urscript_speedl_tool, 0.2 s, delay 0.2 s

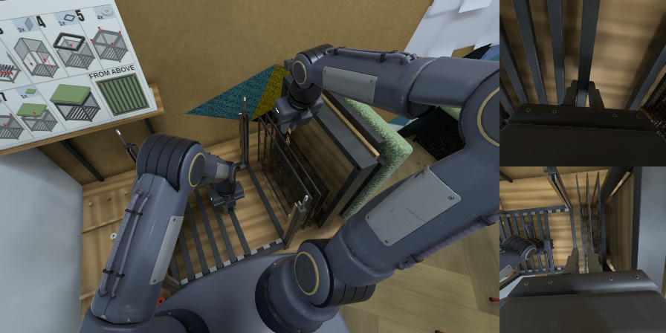R 108 465 464, -8 97 24, 93 -2 38, 16. L -76 805 374, 3 100 -8, 92 0 38, 20. Base. Camera 881, 0 82 58, 100 0 0

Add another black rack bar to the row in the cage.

speedl(in_tool([0.000, 0.000, 0.000, 0.00, 0.00, 0.00]), a=5) # right
rq_move(219) # right
speedl(in_tool([0.019, 0.000, 0.048, 0.00, 0.18, 0.00]), a=5) # left
rq_move(233) # left
set_base([0.000, 0.000, 0.00])
